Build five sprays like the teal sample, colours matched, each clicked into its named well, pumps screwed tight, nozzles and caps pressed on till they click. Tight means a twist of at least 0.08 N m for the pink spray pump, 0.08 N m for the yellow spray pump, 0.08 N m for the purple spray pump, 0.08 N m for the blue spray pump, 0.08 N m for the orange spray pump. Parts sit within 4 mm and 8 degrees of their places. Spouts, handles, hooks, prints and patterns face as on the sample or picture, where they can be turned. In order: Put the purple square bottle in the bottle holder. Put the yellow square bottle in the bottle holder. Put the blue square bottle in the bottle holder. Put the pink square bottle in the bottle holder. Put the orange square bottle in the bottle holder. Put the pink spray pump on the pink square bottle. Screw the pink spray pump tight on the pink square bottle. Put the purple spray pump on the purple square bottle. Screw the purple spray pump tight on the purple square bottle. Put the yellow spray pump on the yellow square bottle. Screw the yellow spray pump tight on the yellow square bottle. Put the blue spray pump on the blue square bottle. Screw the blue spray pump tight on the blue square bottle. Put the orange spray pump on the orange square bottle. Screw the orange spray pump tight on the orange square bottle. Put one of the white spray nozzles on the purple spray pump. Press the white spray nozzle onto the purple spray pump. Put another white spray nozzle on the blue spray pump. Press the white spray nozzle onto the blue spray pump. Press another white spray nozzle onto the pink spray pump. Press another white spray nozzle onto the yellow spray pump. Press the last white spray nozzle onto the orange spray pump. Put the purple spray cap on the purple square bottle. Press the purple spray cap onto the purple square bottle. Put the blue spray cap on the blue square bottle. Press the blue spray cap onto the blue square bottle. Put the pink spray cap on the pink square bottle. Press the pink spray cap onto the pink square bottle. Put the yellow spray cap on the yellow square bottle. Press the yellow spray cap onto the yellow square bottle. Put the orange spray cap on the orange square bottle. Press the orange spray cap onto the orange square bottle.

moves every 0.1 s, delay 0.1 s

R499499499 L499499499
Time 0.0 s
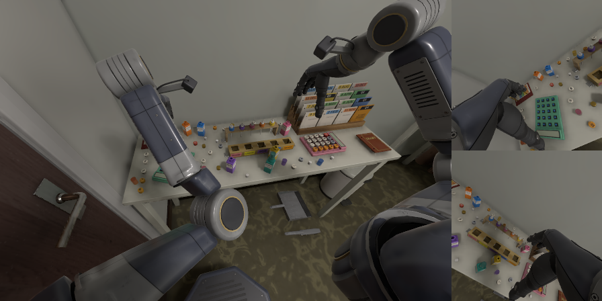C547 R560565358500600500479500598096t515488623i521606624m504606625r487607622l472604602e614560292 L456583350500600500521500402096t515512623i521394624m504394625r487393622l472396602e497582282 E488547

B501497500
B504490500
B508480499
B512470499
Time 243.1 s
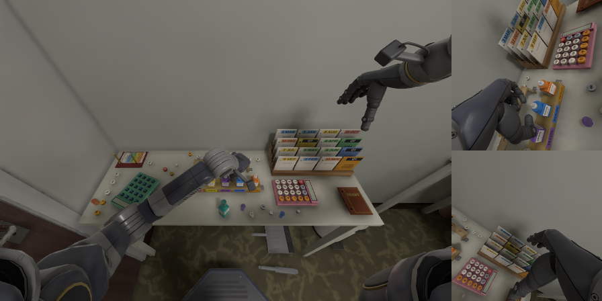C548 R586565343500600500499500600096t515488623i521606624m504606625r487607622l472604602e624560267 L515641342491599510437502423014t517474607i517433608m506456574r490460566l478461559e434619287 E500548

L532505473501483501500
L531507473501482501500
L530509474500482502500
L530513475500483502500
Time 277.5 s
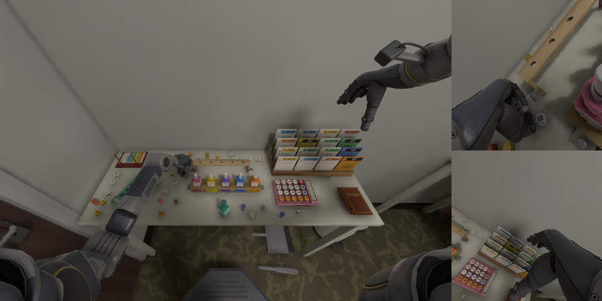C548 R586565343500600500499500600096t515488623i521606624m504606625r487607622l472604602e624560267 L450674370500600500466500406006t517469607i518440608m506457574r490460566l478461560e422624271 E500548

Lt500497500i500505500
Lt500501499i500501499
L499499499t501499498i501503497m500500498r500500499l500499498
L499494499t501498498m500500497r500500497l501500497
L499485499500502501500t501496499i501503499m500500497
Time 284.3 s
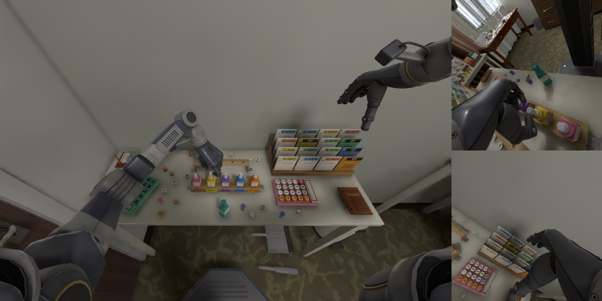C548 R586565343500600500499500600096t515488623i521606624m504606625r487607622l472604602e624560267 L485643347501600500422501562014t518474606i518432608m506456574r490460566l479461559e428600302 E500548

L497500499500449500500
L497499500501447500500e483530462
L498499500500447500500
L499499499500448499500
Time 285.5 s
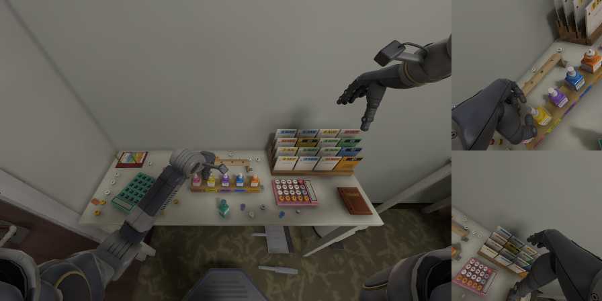C548 R586565343500600500499500600096t515488623i521606624m504606625r487607622l472604602e624560267 L484643348500600500475500403014t518474606i518432608m506456574r490460566l479461559e429627271 E500548

hold
hold
L500508499t500495500i500506500
L501514499
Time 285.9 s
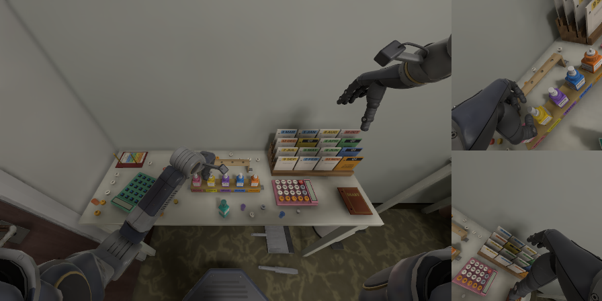C548 R586565343500600500499500600096t515488623i521606624m504606625r487607622l472604602e624560267 L484643347500600500474500403014t518474606i518432608m506456574r490460566l479461559e429627271 E500548

L500510499
Li501506500
Lt500499500i501506500
Lt500499500i501506500
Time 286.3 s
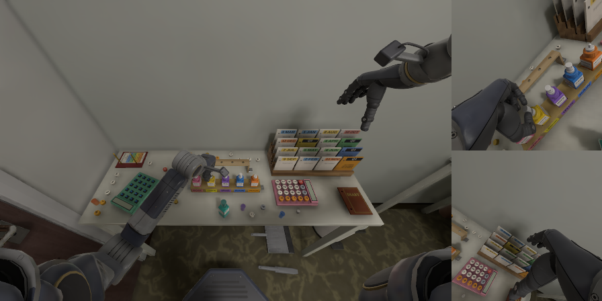C548 R586565343500600500499500600096t515488623i521606624m504606625r487607622l472604602e624560267 L484647348500600500474499403006t518469606i518438608m506456574r490460566l479461559e429628269 E500548

Lt500497500i501506499
Lt500500499i500501499
L499497499t500498499i500503498m500500499r500500499l500500499
L499494499500503500500t500497498i500503497m500500497r500500497l500500497e495497505
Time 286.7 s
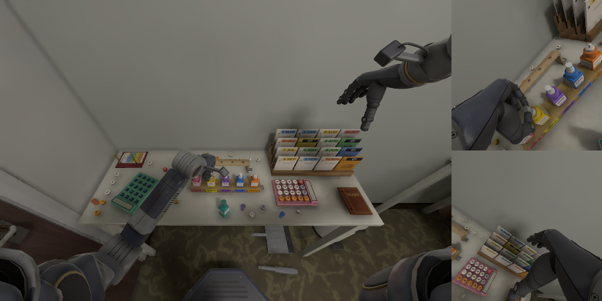C548 R586565343500600500499500600096t515488623i521606624m504606625r487607622l472604602e624560267 L484647348500600500474500403003t517468607i519443609m506456574r490460566l479461559e429628269 E500548

L499495499500519500500i501504498e488494505
L499498500500536500500i501505498m500500497r500500497e482491507
L499500500500543500500t500498499m500500497r500500497l501499498
L500500500500545499500m500500497l501499498
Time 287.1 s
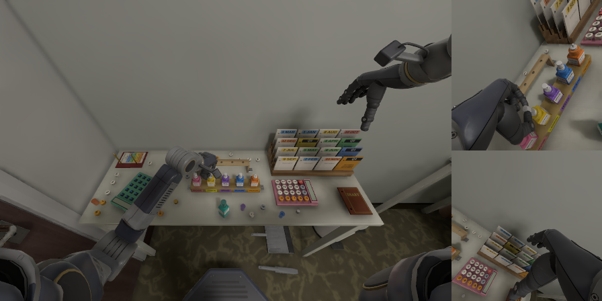C548 R586565343500600500499500600096t515488623i521606624m504606625r487607622l472604602e624560267 L484646348499600499449499414002t518467606i519443608m506456571r491460563l479461557e425625271 E500548

L501499500500545499500m500500497r500500497l500499498
L501499500500545499500
L501499499500545499500m500500497r499499498l500499498
L500499499500542499500
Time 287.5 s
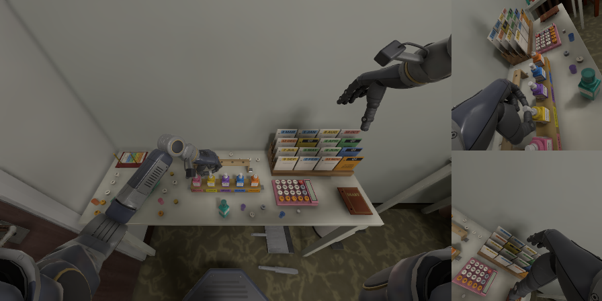C548 R586565343500600500499500600096t515488623i521606624m504606625r487607622l472604602e625560267 L485646348499600500406499466002t518466606i519443609m506456568r491460560l479460554e419617281 E500548

L500498498500526499500
L500499498
hold
hold
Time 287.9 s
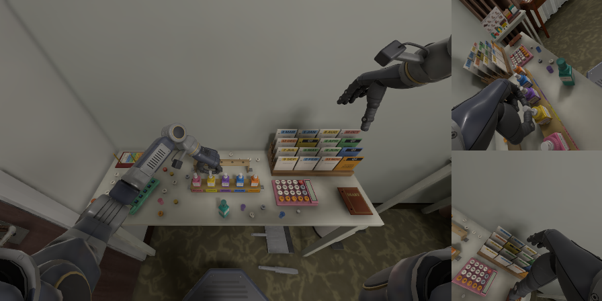C548 R586565343500600500499500600096t515488623i521606624m504606625r487607622l472604602e624560267 L485645348500600500400500505002t518466606i519443609m506456565r490459558l479459553e420611289 E500548

hold
hold
hold
L499500499
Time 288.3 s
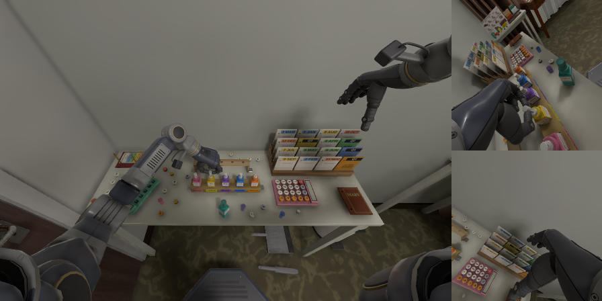C548 R586565343500600500499500600096t515488623i521606624m504606625r487607622l472604602e624560267 L485645348500600500400500505002t518466606i519443609m506456565r490459558l479459553e420611289 E500548

hold
hold
L498501499499501498500
L498502499498501496500
L499502498498500496500
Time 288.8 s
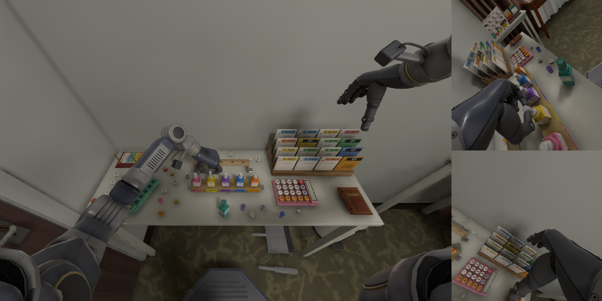C548 R586565343500600500499500600096t515488623i521606624m504606625r487607622l472604602e624560267 L485646348501600499400501505002t518466606i519443609m506456565r490459558l479459553e420611289 E500548

L499502498
hold
hold
L500500499
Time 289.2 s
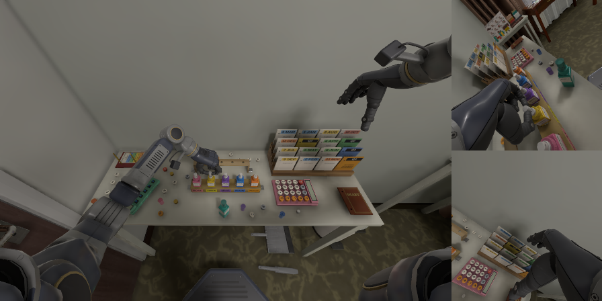C548 R586565343500600500499500600096t515488623i521606624m504606625r487607622l472604602e624560267 L485647347505600497400505505002t518466606i519443609m506456565r490459558l479459553e420612288 E500548

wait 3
L499499499
hold
hold
Lt500499500i500503499
Lt501500500i500501500
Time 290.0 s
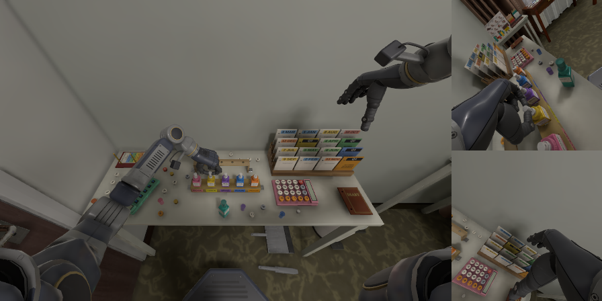C548 R586565343500600500499500600096t515488623i521606624m504606625r487607622l472604602e624560267 L485647347504600497400505505002t518466606i519443609m506456565r490459558l479459553e420612288 E500548

Lt500502500i500499500
Lt500503500i500497499
Lt500504500i500496499
Lt499508501i499490499m500500502r500500502l500501501
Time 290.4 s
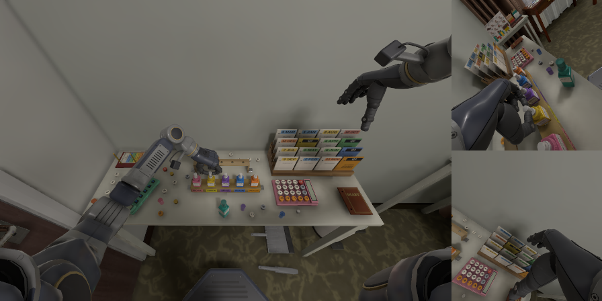C548 R586565343500600500499500600096t515488623i521606624m504606625r487607622l472604602e624560267 L485647347505600497400505505004t518468607i518442609m506456565r490459558l479459553e420612288 E500548

Lt499505500m500500505r500502503l500501504
Lt499502500i499494500m500500506r500502503
Lm500500506r500502503l500500503
Lm500500504r500500502l500500502
